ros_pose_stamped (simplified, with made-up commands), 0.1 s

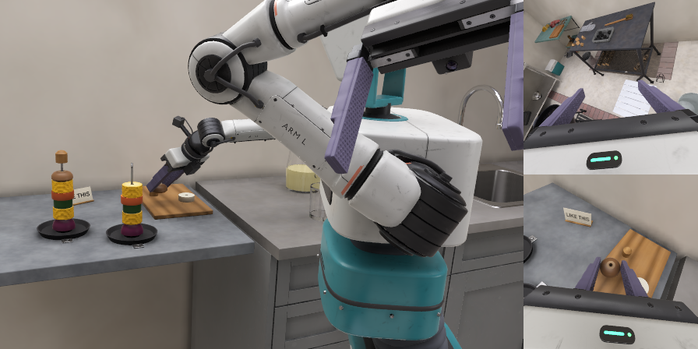R 555 -565 72, 60 -40 -69, -56 -83 0, 48. L 131 486 424, 24 72 -66, 78 -55 -31, 128. Base. Camera 243 891 494, 1 -97 -25, -100 -3 6
right_pose: {position: {x: 0.5553, y: -0.5652, z: 0.0716}, orientation: {x: 0.880, y: -0.269, z: 0.375, w: 0.113}}
right_gripper: {position: 0.0480}
left_pose: {position: {x: 0.1313, y: 0.4863, z: 0.4236}, orientation: {x: -0.834, y: -0.364, z: -0.277, w: 0.308}}
left_gripper: {position: 0.1280}
base: {forward: 0.0000, left: 0.0000, turn_left: 0.000}

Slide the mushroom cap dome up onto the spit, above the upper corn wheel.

right_pose: {position: {x: 0.5584, y: -0.5298, z: 0.1106}, orientation: {x: 0.885, y: -0.250, z: 0.377, w: 0.105}}
right_gripper: {position: 0.0476}
left_pose: {position: {x: 0.1315, y: 0.4863, z: 0.4235}, orientation: {x: -0.834, y: -0.364, z: -0.277, w: 0.308}}
base: {forward: -0.0002, left: 0.0001, turn_left: 0.000}
